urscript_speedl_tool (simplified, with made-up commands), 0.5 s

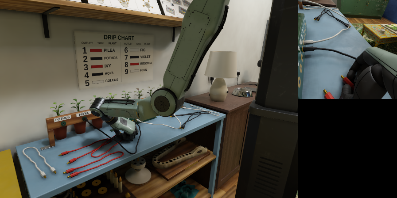R -116 485 916, -8 91 40, 100 7 4, 5, tips 22 38 129, 24 73 130, 8 52 89, -14 48 80. Base. Camera 1263, 0 28 96, 100 -1 0

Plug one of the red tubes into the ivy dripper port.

speedl(in_tool([0.000, 0.000, 0.000, 0.00, 0.00, 0.00]), a=5)
rq_move(255)
set_thumb([0.003, 0.030, -0.016])
set_index([0.006, -0.028, -0.015])
set_middle([0.000, 0.000, -0.011])
set_ring([0.000, -0.001, -0.011])
set_base([0.000, 0.000, 0.000])
